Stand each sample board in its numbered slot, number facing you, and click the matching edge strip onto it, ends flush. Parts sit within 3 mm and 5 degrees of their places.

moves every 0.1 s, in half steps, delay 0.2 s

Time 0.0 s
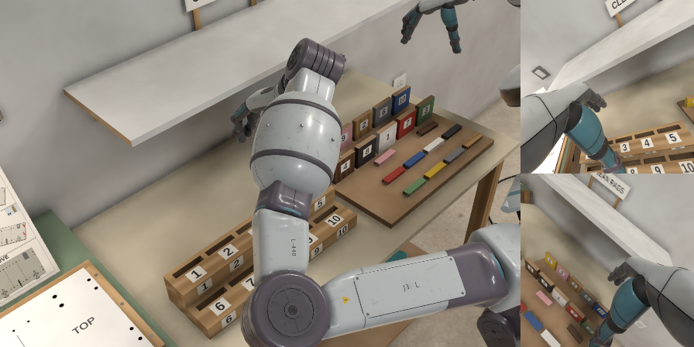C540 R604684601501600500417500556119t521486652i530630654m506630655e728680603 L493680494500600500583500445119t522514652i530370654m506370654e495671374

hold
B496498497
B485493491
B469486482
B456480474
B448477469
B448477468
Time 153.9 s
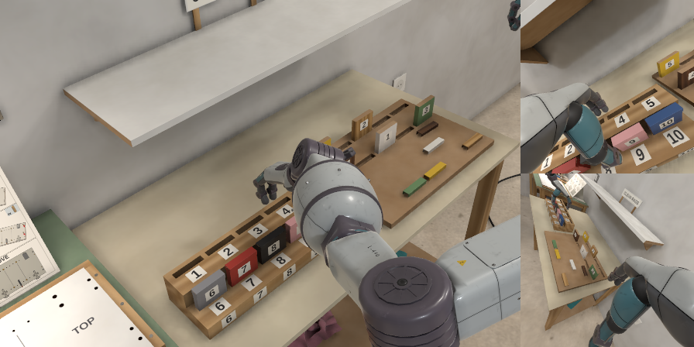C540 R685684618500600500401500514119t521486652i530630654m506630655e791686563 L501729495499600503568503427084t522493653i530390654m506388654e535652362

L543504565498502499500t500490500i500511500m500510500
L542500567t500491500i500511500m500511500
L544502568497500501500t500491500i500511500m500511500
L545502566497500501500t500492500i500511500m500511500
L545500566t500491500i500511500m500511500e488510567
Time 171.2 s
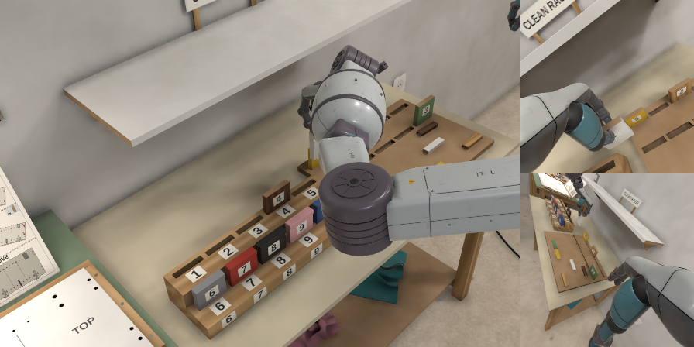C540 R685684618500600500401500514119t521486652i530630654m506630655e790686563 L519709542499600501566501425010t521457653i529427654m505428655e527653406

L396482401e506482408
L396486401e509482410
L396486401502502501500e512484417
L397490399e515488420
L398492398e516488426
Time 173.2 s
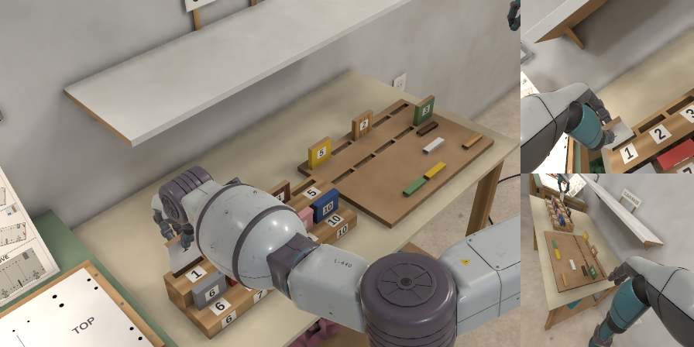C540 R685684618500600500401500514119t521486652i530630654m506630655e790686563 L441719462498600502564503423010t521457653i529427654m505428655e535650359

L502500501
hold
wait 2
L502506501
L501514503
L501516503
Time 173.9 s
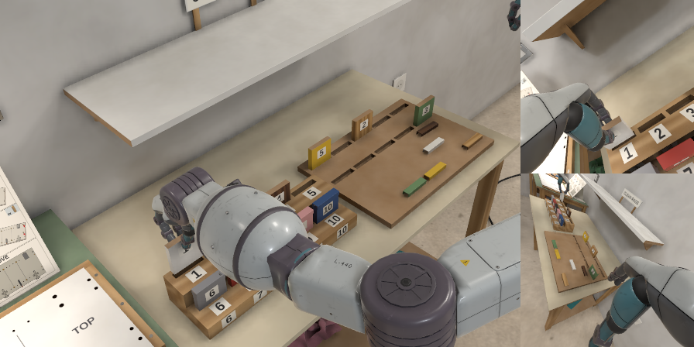C540 R685684618500600500401500514119t521486652i530630654m506630655e790686563 L441719462498600502564503423010t521457653i529427654m505428655e536650359

L500512500
L500508500
L500508500
L502508501
L502510501
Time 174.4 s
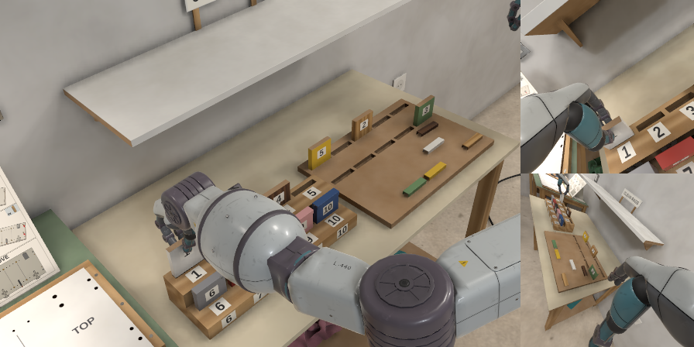C540 R685684618500600500401500514119t521486652i530630654m506630655e790686563 L441723462498600502564503423010t521457653i529427654m505428655e535652360

hold
hold
hold
L500510500
L500518500
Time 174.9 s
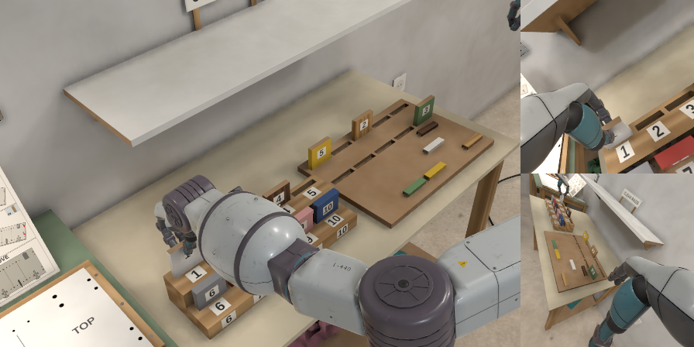C540 R685684618500600500401500514119t521486652i530630654m506630655e790686563 L441724462498600502564503423010t521457653i529427654m505428655e535652360

L500524500
L498518499
L500512500
L500508500t500488497i500508498m501505498e499496502
Lt500496499i500503499m500502499
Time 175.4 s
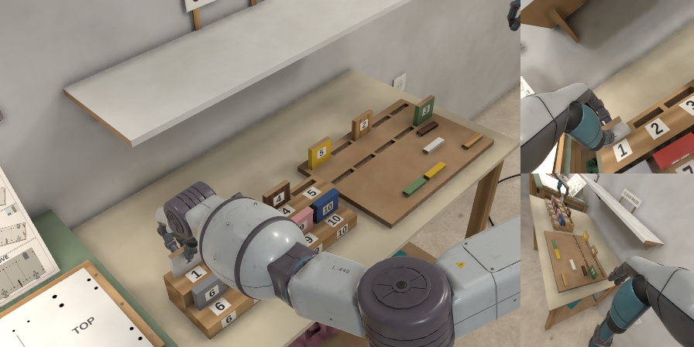C540 R685684618500600500401500514119t521486652i530630654m506630655e790686563 L441729462498600502564503423010t521457653i529427654m505428655e535654361

Lt500501500i500499500m500499500
hold
L500500500i500499500m500499500
Lt500500499i500499500m500499500
Lt500502500i500497500m500497500
Lt500504500i500496500m500497500
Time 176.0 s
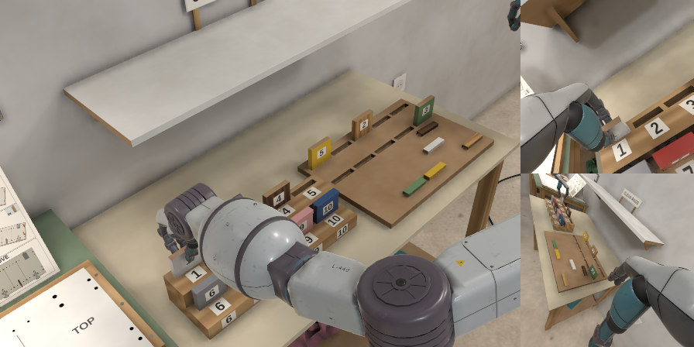C540 R685684618500600500401500514119t521486652i530630654m506630655e790686563 L441729462498600502564503423014t521460653i529425655m505426655e535653361

Lt500503500i500498500
Lt500501500m500498500
hold
hold
L500484500t501500500i501500500
L502468501m501500500
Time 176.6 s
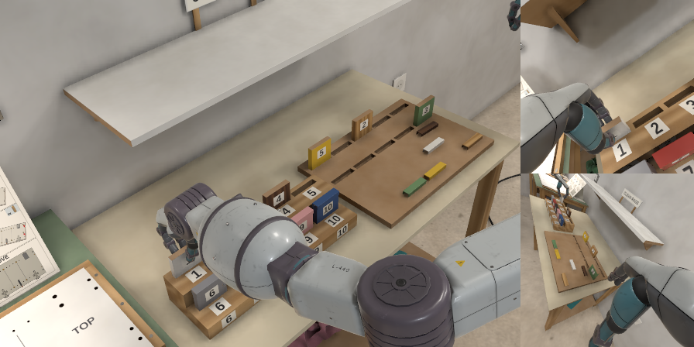C540 R685684618500600500401500514119t521486652i530630654m506630655e791686563 L441729462498600502564503423020t521463653i529422655m505422655e535653361

L506460506
L519470516
L537476536
L555482553
L577486574e498494503
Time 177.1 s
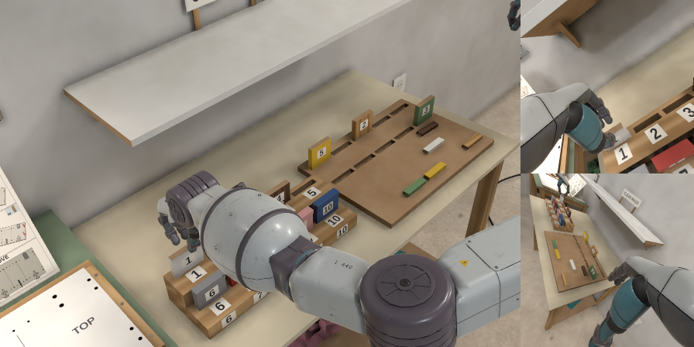C540 R685684618500600500401500514119t521486652i530630654m506630655e791686563 L445721465498600502564503423020t521462653i530422655m506422655e536651359

L592492587t500501500i500498500m500498500e493490512
L604496596t500502500i500497500
L606498600
L606500600499500497500
L605502597e485512549
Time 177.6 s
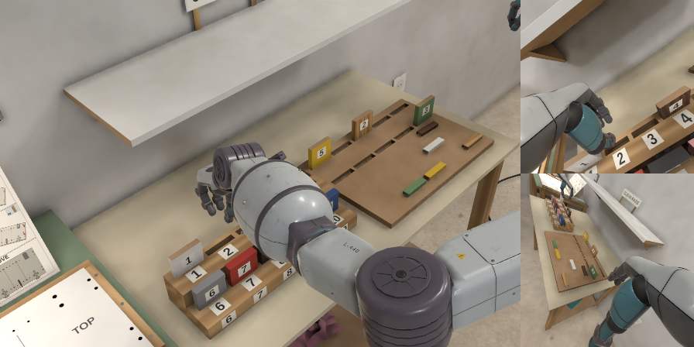C540 R685684618500600500401500514119t521486652i530630654m506630655e790686563 L468719487498600502564503423024t521464653i530420655m506420655e534650363

L605504597e485510554
L605504597500498500500e484512563
L607506598e484518570
L607506598e485520577
L604506599498500499500e487522585
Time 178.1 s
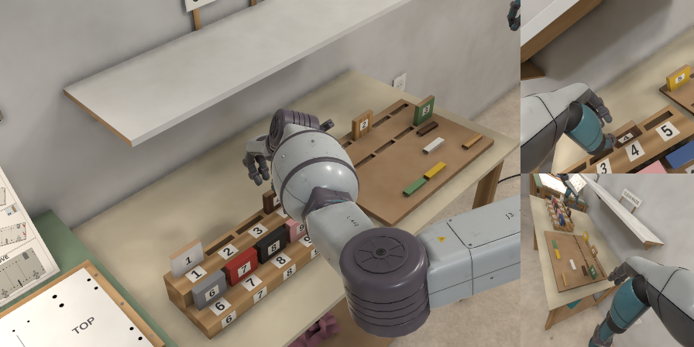C540 R685684618500600500401500514119t521486652i530630654m506630655e790686563 L495720512499600502565502424025t521464653i530419655m506420655e530654377

L604504599e490522592
L607504598e493522598
L607506598500498500500e497520603
L605506597e501520608
L607502598e507520613
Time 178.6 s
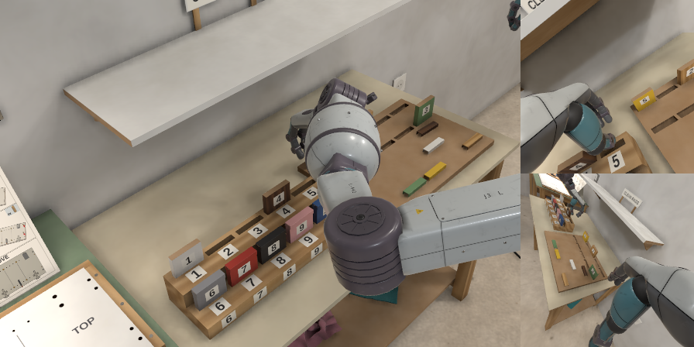C540 R685684618500600500401500514119t521486652i530630654m506630655e790686563 L522722537499600501566501425025t521464653i530419655m506420655e528659401

L608506596498500499500e512520617
L607504598e519518621
L604504599e525516622
L605504597500498500500e533516622
L606504595e541516624
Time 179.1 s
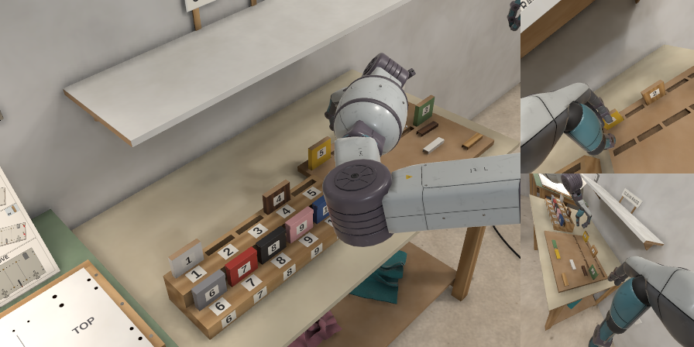C540 R685684618500600500401500514119t521486652i530630654m506630655e790685563 L549723562500600501566501425025t521464653i530419655m506420655e532664430

L605504597e547514621
L607506598499500502500e554512620
L607506598e561510620
L608504596e569508615
L606506595e575508609
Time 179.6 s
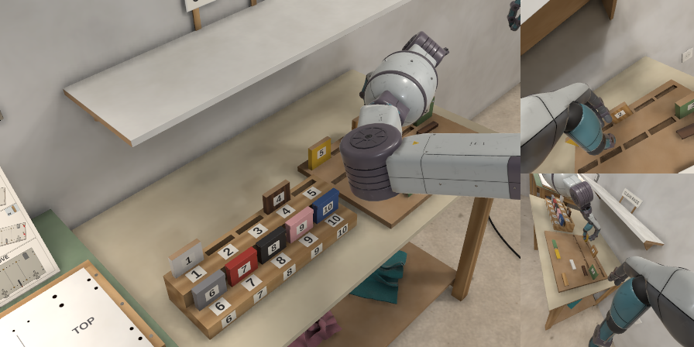C540 R685684618500600500401500514119t521486652i530630654m506630655e791686563 L576724587500600500567500426025t521464653i530419655m506420655e545667461

L606508595e581506606
L603514593e585506599
L590516583e582506586
L573516569e572506566
L550522546e552510542
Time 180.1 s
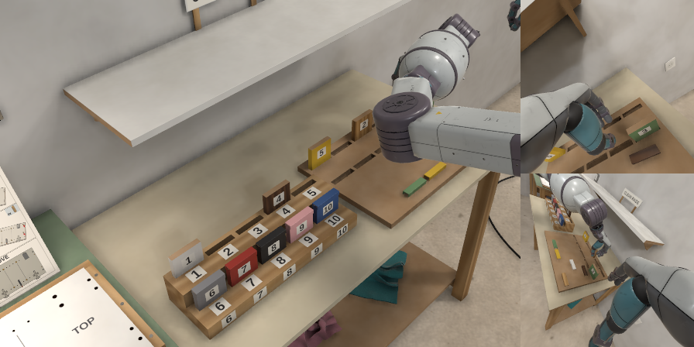C540 R685684618500600500401500514119t521486652i530630654m506630655e791686563 L602726610500600499567499426025t521464653i530419655m506420655e565669488

L529524529e534512525
L512530512e517514507
L502528504
L500518500
hold
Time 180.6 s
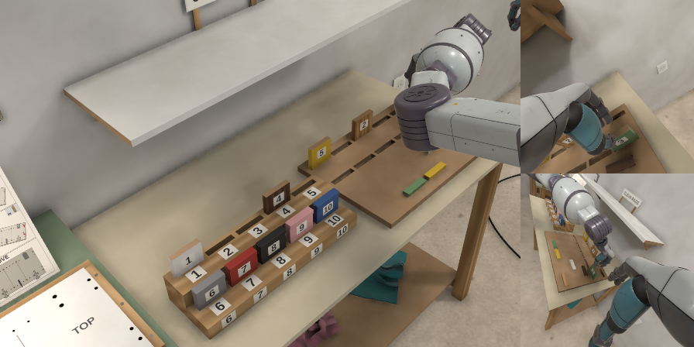C540 R685684618500600500401500514119t521486652i530630654m506630655e790686563 L610733617500600500567500426025t521464653i530419655m506420655e574671494

L500500500
hold
hold
L498510499
L500520500
L500530500
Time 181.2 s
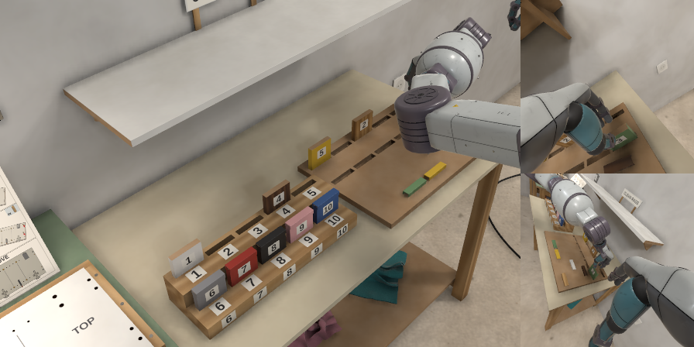C540 R685684618500600500401500514119t521486652i530630654m506630655e790686563 L610734617500600500567500426025t521464653i530419655m506420655e574672494

L502532501t500498500i500502500m500503500
L500530500t500495500i500505500m500506500
L500524500i500505500
L500514500t500496500i500506500m500506500
L500508500t500496500i500506500m500506500
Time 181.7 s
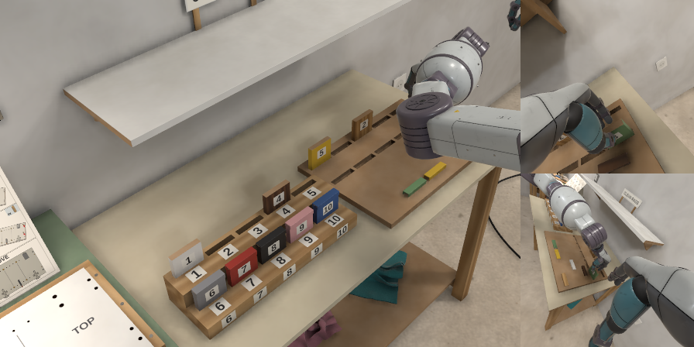C540 R685684618500600500401500514119t521486652i530630654m506630655e790686563 L610741617500600500567500426018t521461653i530423655m506424655e576676494

Lt500501500i500506500m500501499
Lt500499500i500502500m500502499
Lt501492498i499504498m500503498
Lt501485496i499507497m500505498
Lt502481494i499510496m500506497
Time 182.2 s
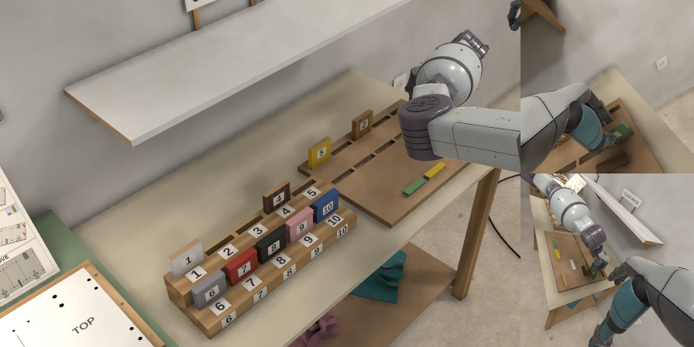C540 R685684618500600500401500514119t521486652i530630654m506630655e791686563 L610743617500600500567500426012t521461654i530428655m506428655e576677493

hold
L500496500m500507498
L500490500t501484495
L500480500e492486502
L500472500e492482502
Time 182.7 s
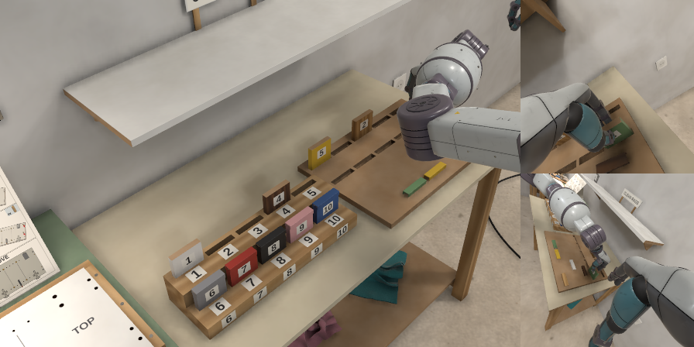C540 R685684618500600500401500514119t521486652i530630654m506630655e790686563 L610742617500600500567500426010t521459653i529429655m505429655e576677493

L500470500e492484502
L503474499e496488500
L501486498e497494501
Le500494500
hold
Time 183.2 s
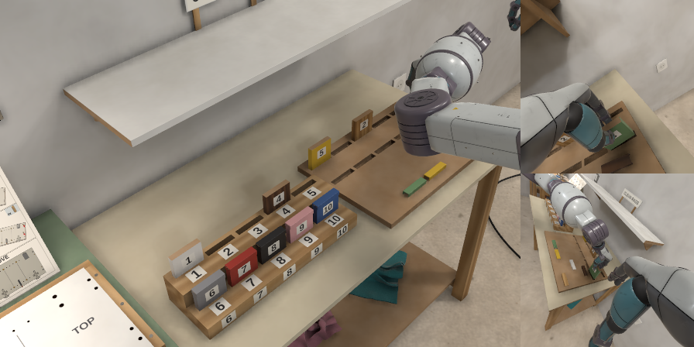C540 R685684618500600500401500514119t521486652i530630654m506630655e790686563 L610736617500600500567500426010t521459653i529429655m505429655e575673494

hold
L494490494
L483480485
L464474467
L446476450e442490452
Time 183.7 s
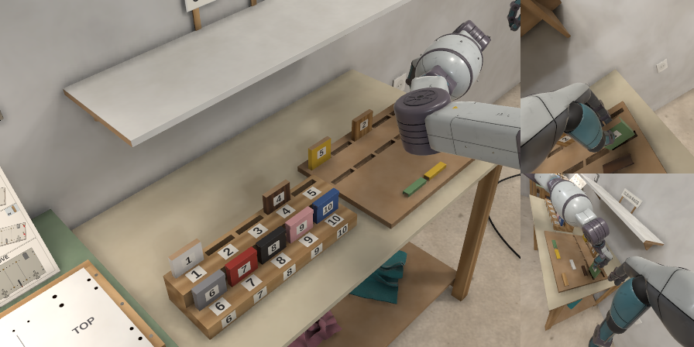C540 R685684618500600500401500514119t521486652i530630654m506630655e791686563 L608734616499600500567500426010t521459653i529429655m505429655e573672493

L425476430e424488432
L409476418e415488415
L401478409e414490405
L400476406e418484398
L400474406e425482395
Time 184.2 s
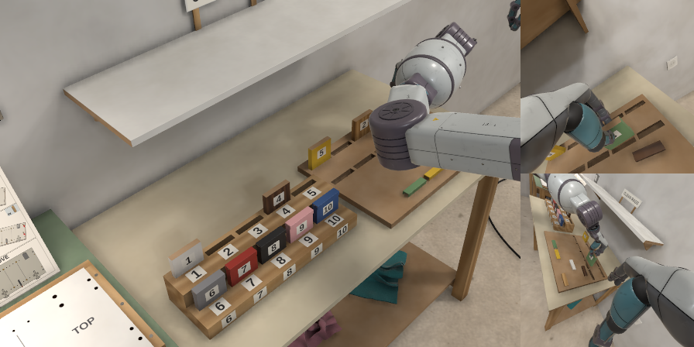C540 R685684618500600500401500514119t521486652i530630654m506630655e790686563 L592729601499600501567501426010t521459653i529429655m505429655e559670480

L397474407e431480392
L398476405e438480389
L398474405497502501500e443476388
L400472406e451474387
L399472408e458474387
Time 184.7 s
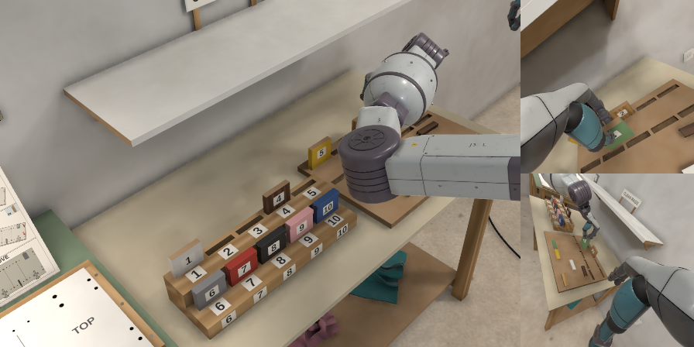C540 R685684618500600500401500514119t521486652i530630654m506630655e790686563 L567722577499600501567501425010t521459653i529429655m505429655e540666453

L399470408500502500500e463472385
L399470408e470472385
L399468408499502502500t500484495m501507497e477472386
L401466409e484470390
L402468407e490472392
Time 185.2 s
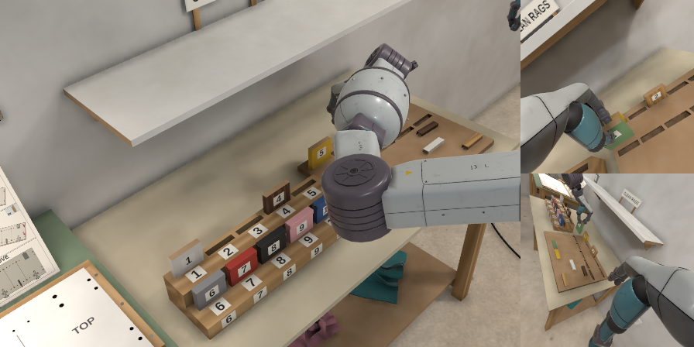C540 R685684618500600500401500514119t521486652i530630654m506630655e790686563 L538714551498600501565502424010t521459653i529429655m505429655e528658418

L402466410500500500500e495470395
L402464410499502502500e499470400
L401466409e503472404
L401466409e507474409
L401466409500500500500e512476409
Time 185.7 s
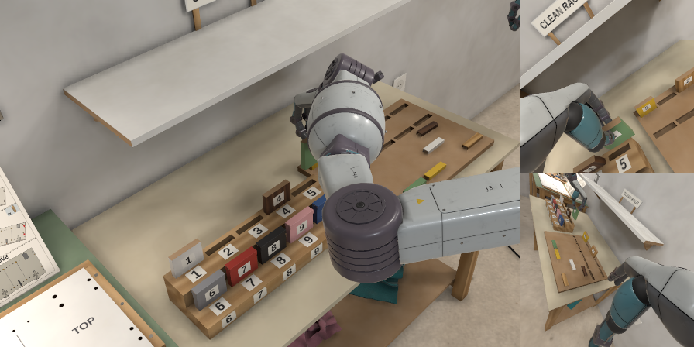C540 R685684618500600500401500514119t521486652i530630654m506630655e790686563 L513705528496600500564502423010t521459653i529429655m506429655e527651392

L401468409e514478418
L401472409500500500500e515480428
L409482418e515482435
L420496427
L437512442
